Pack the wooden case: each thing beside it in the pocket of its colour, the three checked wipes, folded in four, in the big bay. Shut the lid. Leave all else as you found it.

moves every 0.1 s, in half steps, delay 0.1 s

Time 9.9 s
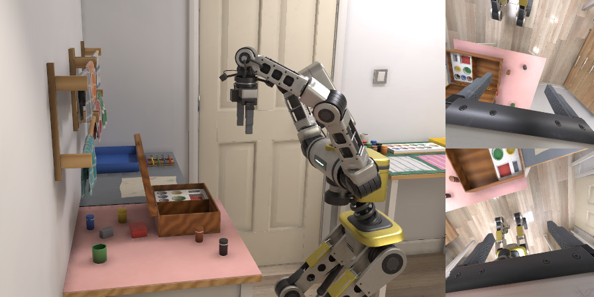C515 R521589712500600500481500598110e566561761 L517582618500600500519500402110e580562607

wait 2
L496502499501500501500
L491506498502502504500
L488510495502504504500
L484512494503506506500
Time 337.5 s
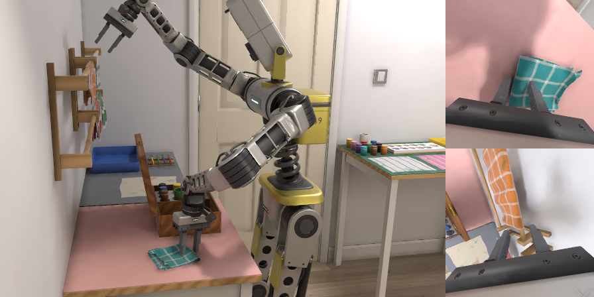C515 R394526679442579480423439483042e465533725 L476678598492600496415491448035e511592544

hold
L500504500
hold
hold
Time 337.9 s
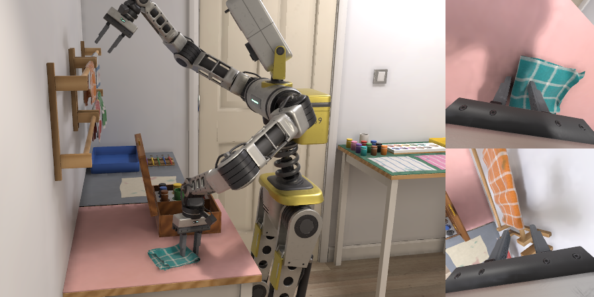C515 R394526679442579480423439483042e465533725 L476680598492600496415491448035e511592544

hold
L499500499500500500494
L494500497499500501488
L493500496
L493500496499500501493
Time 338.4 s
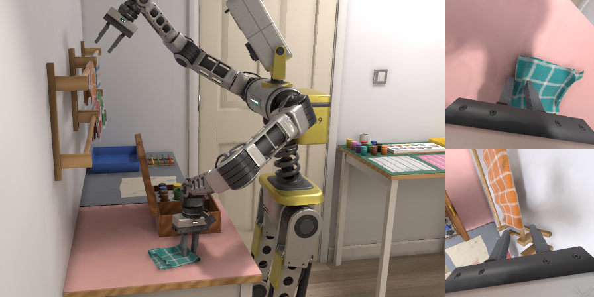C515 R394526679442579480423439483042e465533725 L475680598492600496415491448023e511592544

L493500496
L494500497500500503496
L496500496
L496500496500500500494
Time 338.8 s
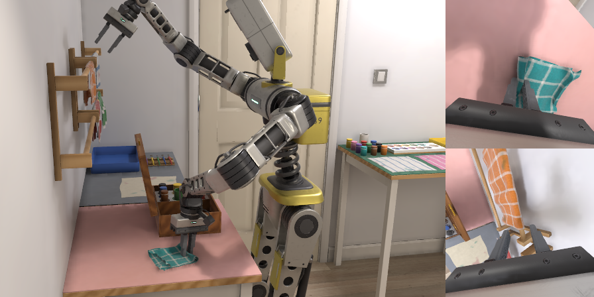C515 R394526679442579480423439483042e465533725 L474680597490599495415489448013e511592544

L494500497500500500494
L496504496
L496504496
hold
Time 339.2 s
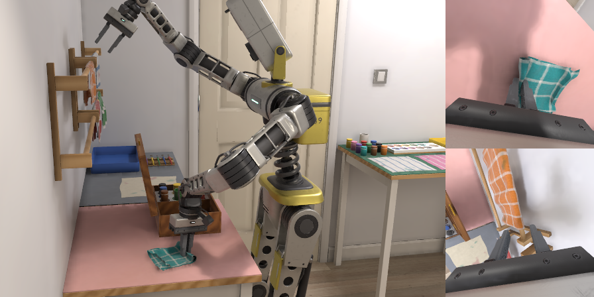C515 R394526679442579480423439483042e465533725 L473679597490599495415489448007e511592544

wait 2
L500500500
L500498500
L500494500
L500488500499500501500
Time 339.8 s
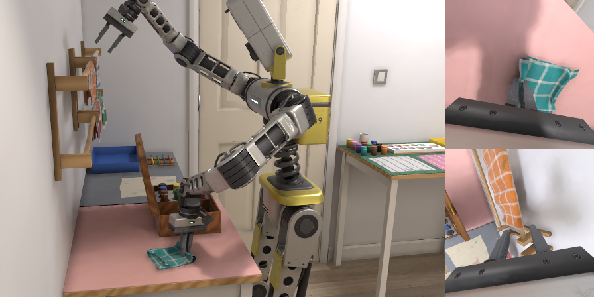C515 R394526679442579480423439483042e465533725 L473679596490599495415489448006e511591544

L500482500
L499478499497500503495
L499474499497500503500
L497470500497502503500e495478493
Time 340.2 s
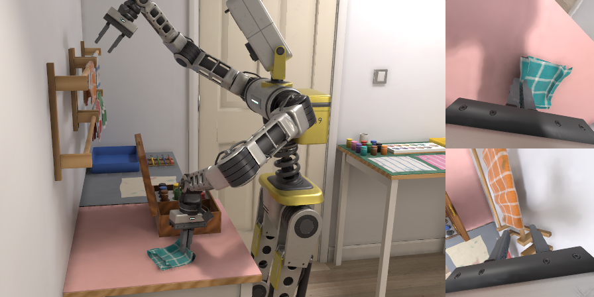C515 R394526679442579480423439483042e465533725 L473674596489599494415487449003e512589542

L497466500496502504500
L499464501496502504500
L499464501499502504500
L497464500499504504500
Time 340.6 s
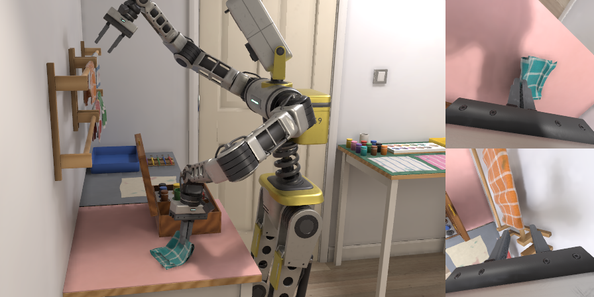C515 R394526679442579480423439483042e465533725 L472667597485599492415483450003e511585541

L497466500497504503500
L499470501497504503500
L499478501
L499486501
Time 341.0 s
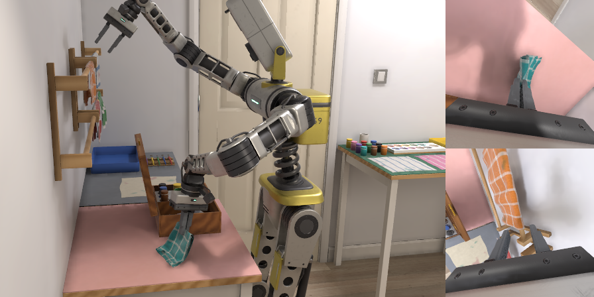C515 R394526679442579480423439483042e465533725 L472660597482598491414480453003e511582540

L500492500
L500496500
hold
hold
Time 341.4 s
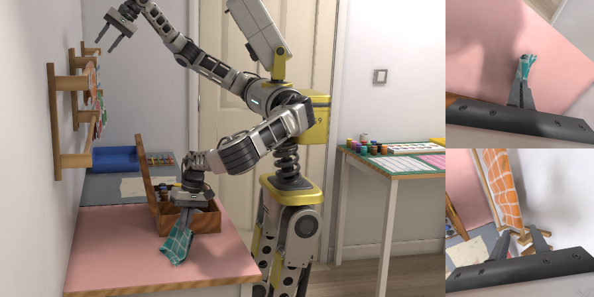C515 R394526679442579480423439483042e465533725 L472658597483598491414480453003e511582540

L500490500499502501500
L500476500
L500464503500504503500
L499458504
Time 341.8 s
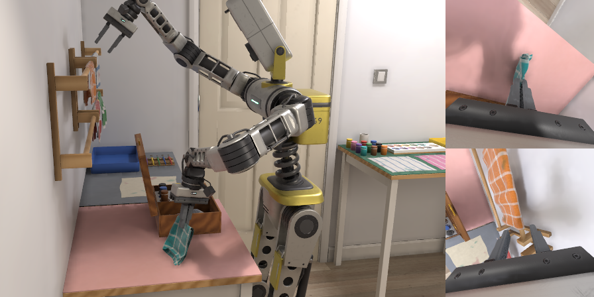C515 R394526679442579480423439483042e465533725 L472654597481598491413479455003e512579539

L500450506500504503500
L500444506500506503500
L499440510500506503500
L501440514499506501500e490466502
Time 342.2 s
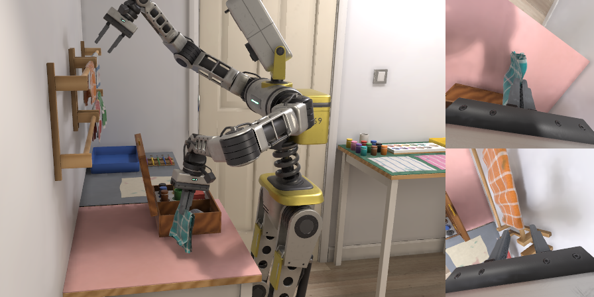C515 R394526679442579480423439483042e465533725 L472642598479597492412477458003e512574538

L500442524499508501500e482464508
L499444534499508501500
L496448545499508501500
L494456554500508503500
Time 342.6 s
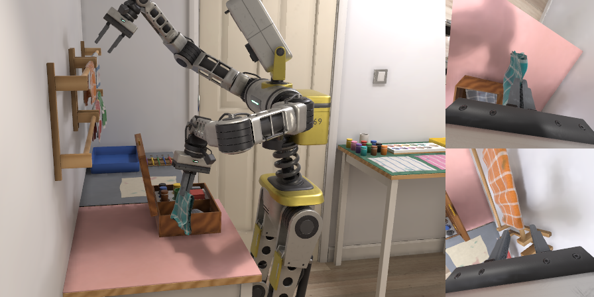C515 R394526679442579480423439483042e465533724 L472629606477597492410476463003e506568542

L492470563501508501500
L488480570500508500500
L485488576499508501500
L485494579500506503500
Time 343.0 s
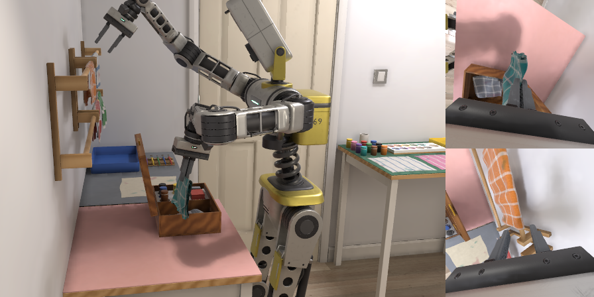C515 R394526679442579480423439483042e465533724 L469624621476597493408475469003e495566553

L485498579501506501500
L485498579500506500500
L482500576499506501500
L481504572500506503500
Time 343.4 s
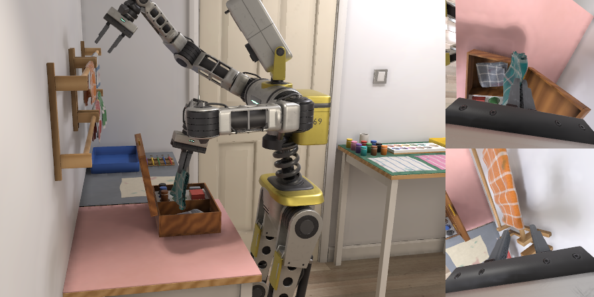C515 R394526679442579480423439483042e465533724 L466624638475597494407474473003e486566569

L479510565500506503500e478500556
L478516556500506503500
L478522545500506503500
L480528536
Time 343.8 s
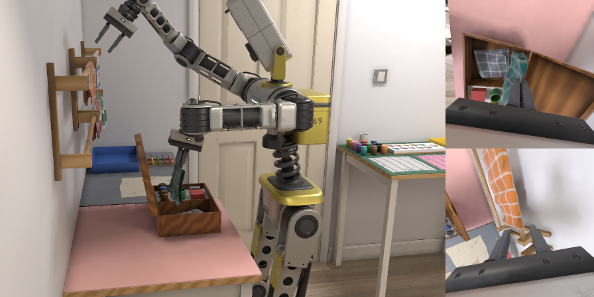C515 R394526679442579480423439483042e465533725 L461627650473596495407472477003e482568581

L483532525501504501500
L485534516
L489536509
L494538503
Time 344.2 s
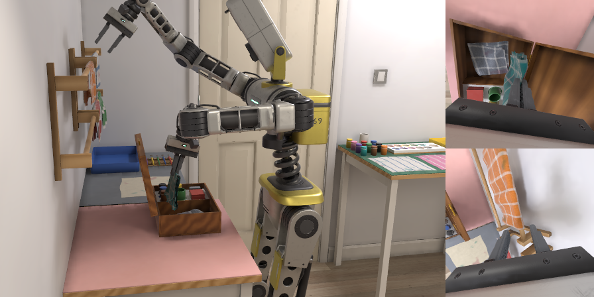C515 R394526679442579480423439483042e465533725 L458635654472596496406472478003e482572586

L494536500
L496534499
L496528499
L499520499
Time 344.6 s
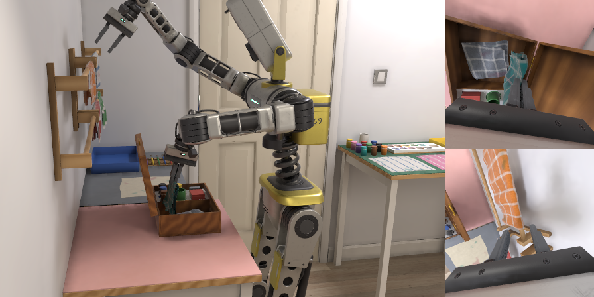C515 R394526679442579480423439483042e465533725 L457642654472596496406472478003e482576586

L499512499
L499506499
L500502500
hold
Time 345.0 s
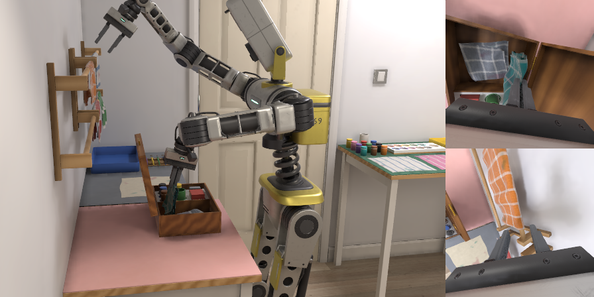C515 R394526679442579480423439483042e465533725 L457644654472596496406472478003e482577586

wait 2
L500500500
hold
L497502500499500501500
L493504499
L490508496499500501500
L487510496
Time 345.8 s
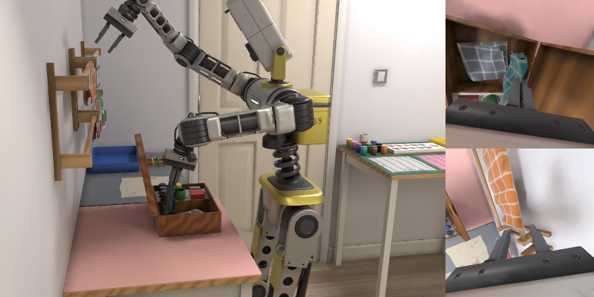C515 R394526679442579480423439483042e465533725 L456645654471596495407471479003e482578587

L486512498500500503500
L486514498499500504500
L490514496
L491514498500500503500
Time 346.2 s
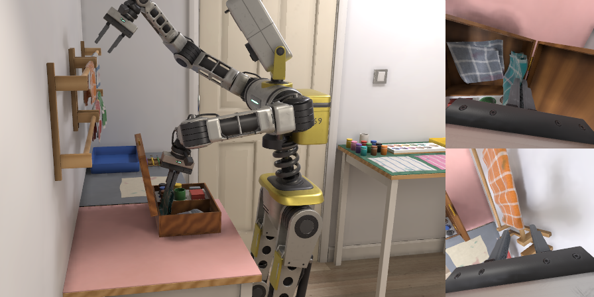C515 R394526679442579480423439483042e465533725 L453648653470595494407469479003e482579587

L494516497500500503500
L499518499e500502503
L504518501499500501500
L510516504
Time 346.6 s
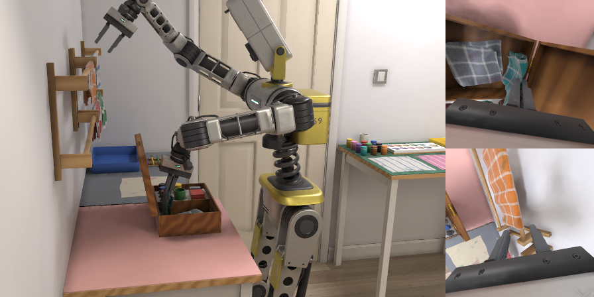C515 R394526679442579480423439483042e465533725 L452651653468595494408468479003e482580588

L514516505
L517516505
L520514505
L523512505
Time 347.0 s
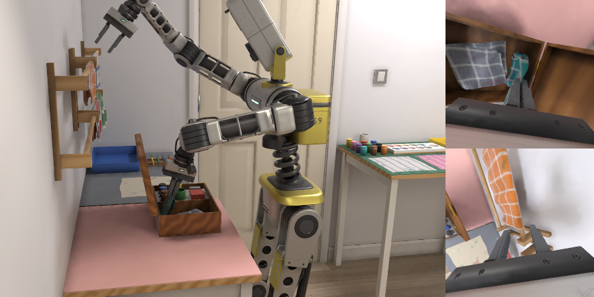C515 R394526679442579480423439483042e465533725 L456655654468595494408467479003e483582589

L524512506501500499500
L524512506
L519508503500500497500
L514506502
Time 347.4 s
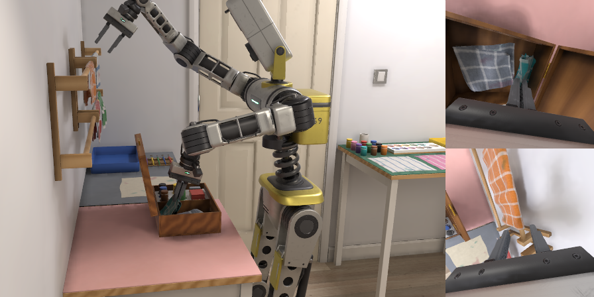C515 R394526679442579480423439483042e465533725 L461657655469595495408469479003e483584589

L509504502
L504502501
hold
hold
hold
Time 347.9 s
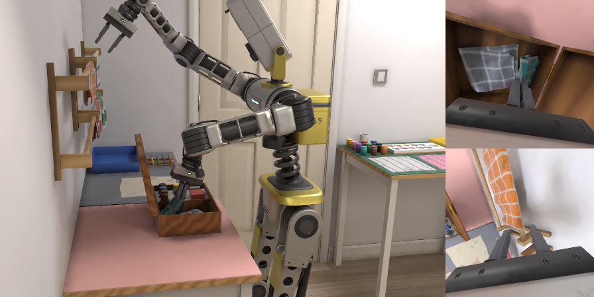C515 R394526679442579480423439483042e465533725 L462658656469595494407469479003e483585590

L504502501
L510506501
L516508504501500499500
L519508506
L520510505501500499500
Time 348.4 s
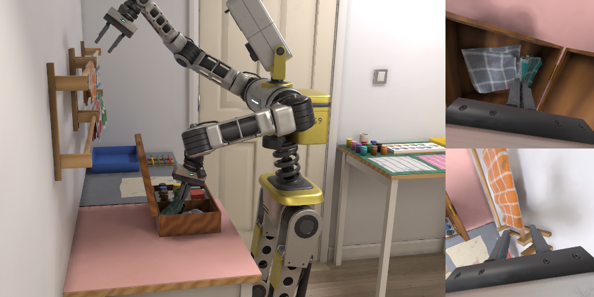C515 R394526679442579480423439483042e465533725 L465659656470595495407470478003e484586590

L522512506500500497500
L522516506
L520518505501500499500
L519518503501500499500
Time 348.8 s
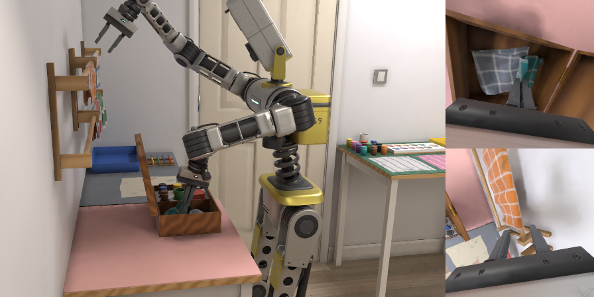C515 R394526679442579480423439483042e465533725 L469662657471596495407471478003e484589591

L519520503
L517520505
L514520505501500499500
L513520504
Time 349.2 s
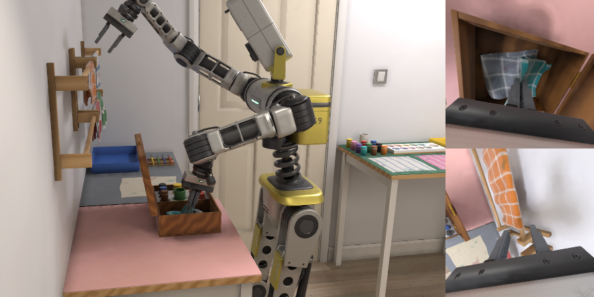C515 R394526679442579480423439483042e465533725 L473666658472596496407472478003e485592592

L511518502e502506507
L507518501
L507518501
L507516501
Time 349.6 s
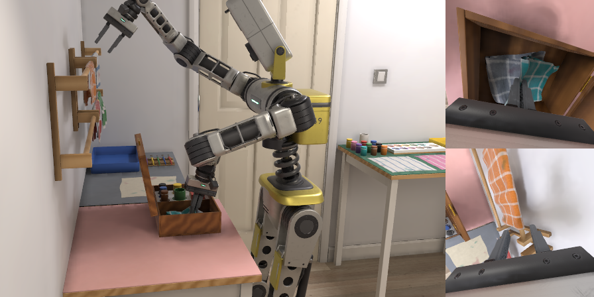C515 R394526679442579480423439483042e465533725 L475670659473596496406472478003e486594593

L506512503
L504508501
L501504501
L500502500
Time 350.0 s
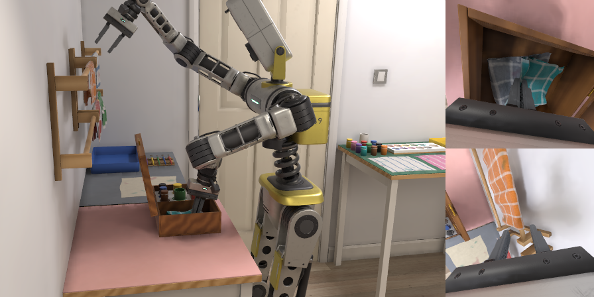C515 R394526679442579480423439483042e465533725 L476673659473596496406472478003e487595594

hold
hold
L500500500500500500510
L500498500499500499507
hold
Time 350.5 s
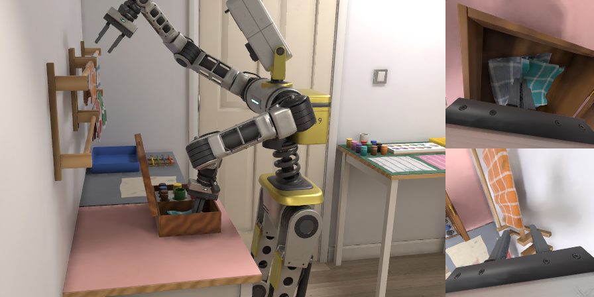C515 R394526679442579480423439483042e465533725 L476673659473596496406473478011e487595594

L501496501500500500507
L503496500
L501496499500500500507
L500494500
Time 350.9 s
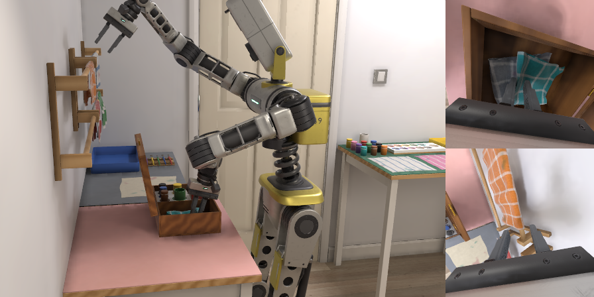C515 R394526679442579480423439483042e465533725 L477672659473596495406473478024e487595594

L501492501499500501504
L504490501
L506488503500500500504
L507486501
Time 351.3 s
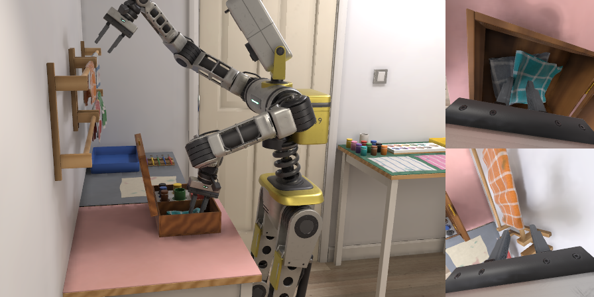C515 R394526679442579480423439483042e465533725 L477670659472596495406472478032e486594594

L507484501
L506478503500500497500
L506474503
L506470500
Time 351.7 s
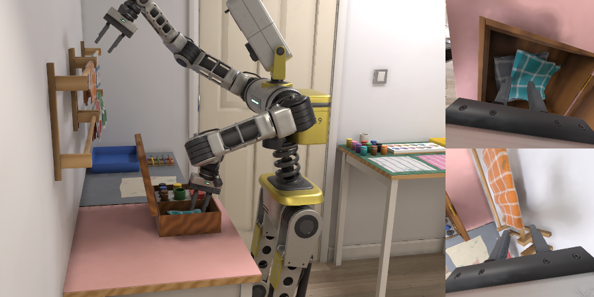C515 R394526679442579480423439483042e465533725 L479666660474596495406473478032e485592593

L503464500501500499504
L499458499
L496452499501502501500e490468493
L493448496
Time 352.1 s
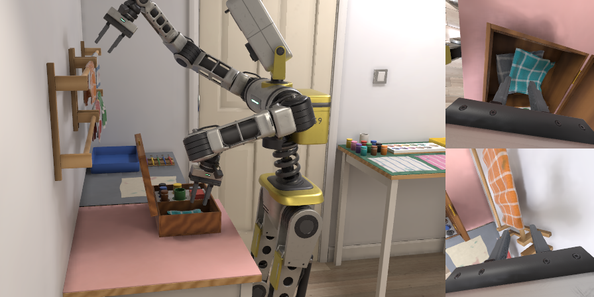C515 R394526679442579480423439483042e465533725 L479657659474597496406474478036e484587592

L491446495
L491452495501500501500
L493462496500500503503
L496476499
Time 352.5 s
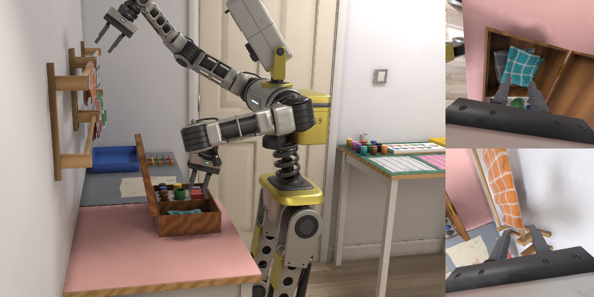C515 R394526679442579480423439483042e465533724 L477646658473596497406473478036e482581590

L497486500
hold
hold
hold
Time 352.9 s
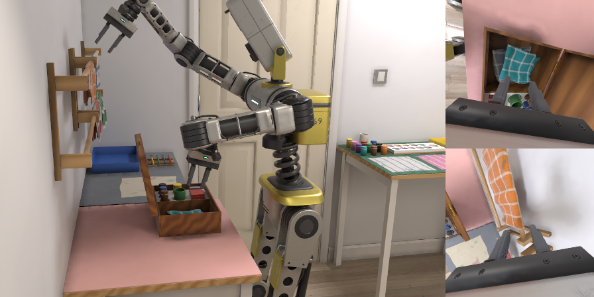C515 R394526679442579480423439483042e465533724 L477644658472596497406472479039e482580590

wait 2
L497486497
L493468493501500501500
L490452491503500503500
L488442489503500503500
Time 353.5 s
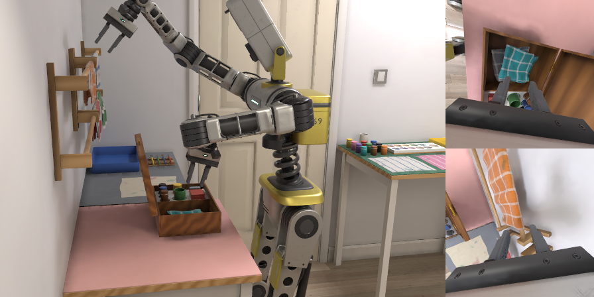C515 R394526679442579480423439483042e465533724 L476639657472596497407472478039e482577587

L484430488503502506500
L481422485503502506500
L478414483503502506500
L474410481503502508500
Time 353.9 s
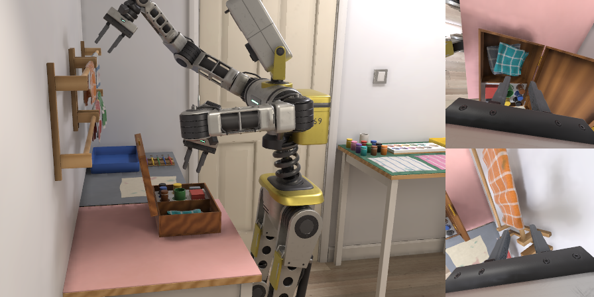C515 R394526679442579480423439483042e465533725 L472623654468595500407469479039e482568582

L472406480503502508500e507444477
L471404482503502508503e509444478
L471404482503502508500e512448475
L469406480503502508500
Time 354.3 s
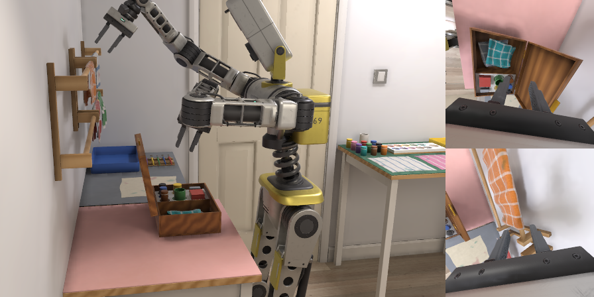C515 R394526679442579480423439483042e465533725 L466602650462593503409464479042e484557576

L468406482503502508500
L465404482503502511500
L462406482503502511500
L460408482503502508500
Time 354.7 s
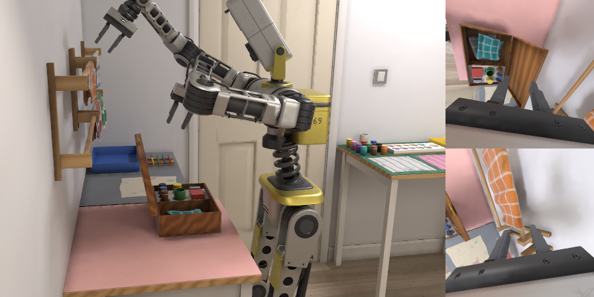C515 R394526679442579480423439483042e465533725 L459581646456589506412458480042e487548572

L455410481502502510500
L451412482502502510500
L448414483502502510500
L447414484502502510500
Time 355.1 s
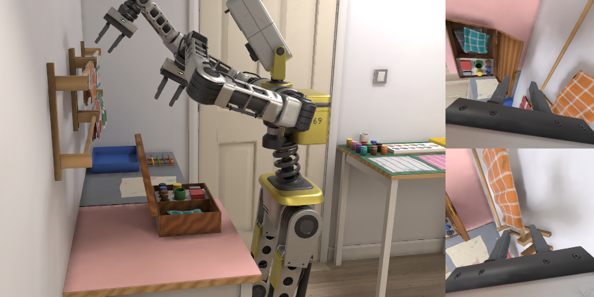C515 R394526679442579480423439483042e465533725 L449561642450586509414453480042e490540572

L444416484502502510500
L441420484502502510500
L441430484502502510500
R499502501 L438438484500500508500
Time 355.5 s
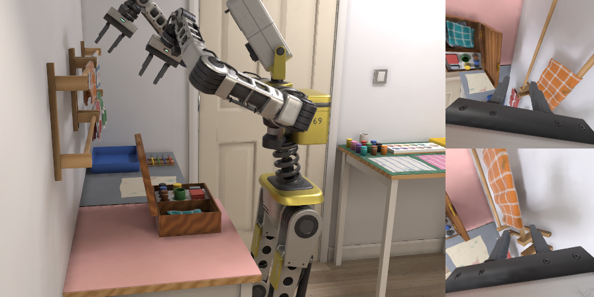C515 R394526679442579480423439483042e465533725 L436543639445583511417447481042e491534576

R497504500 L434450486500500508500
R497504500 L431460486500502508500e501480528
R497504500 L430470485500502508500
R499504499 L430476485499500507500
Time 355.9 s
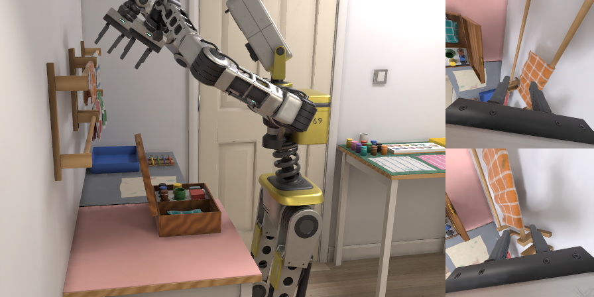C515 R394526679442579480423439483042e464533725 L422533636441579512420443482042e491529583

R497504500 L434482489499500507500
L440484491
R500502500 L451488491502500504500
R500502500 L466490493
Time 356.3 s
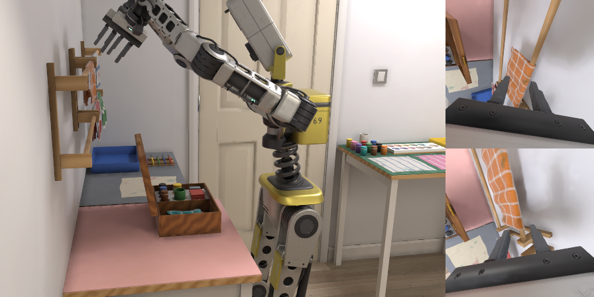C515 R393527680442579480423439483042e464534725 L408529633438577512422440482042e491528593

R499502499 L477494495500500503500
L487496499
L494498500499500501500
L497498500
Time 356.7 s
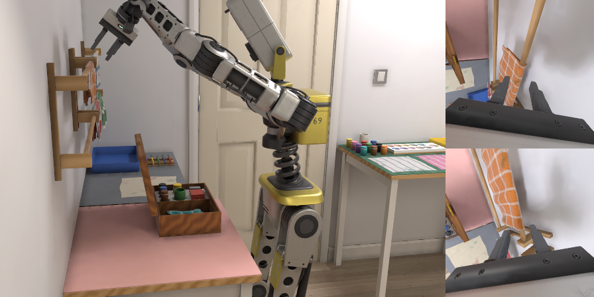C515 R393527679442579480423439483042e464534725 L404528632437577512423439482042e491527598

hold
hold
hold
R494508500 L496508499
R487516499 L489516498
